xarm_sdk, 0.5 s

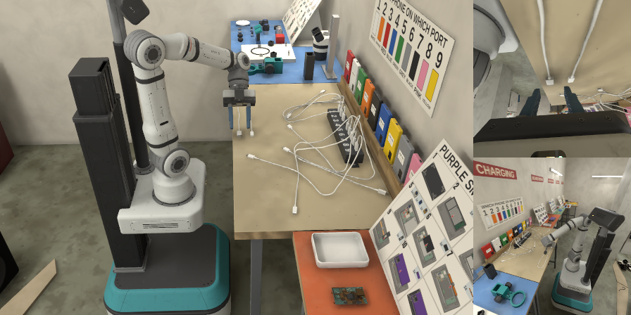R 308 29 35, 0 -72 -69, 100 1 0, 46. Base. Camera 280 -1175 772, 1 81 -59, 100 -2 -1
arm.set_servo_cartesian([308.1, 28.8, 34.8, -179.9, 46.2, 90.5])
arm.set_gripper_position(354)
base.move(0.0, 0.0, 0.0)

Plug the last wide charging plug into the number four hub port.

arm.set_servo_cartesian([307.7, 29.5, 31.5, -179.7, 46.0, 90.3])
arm.set_gripper_position(176)
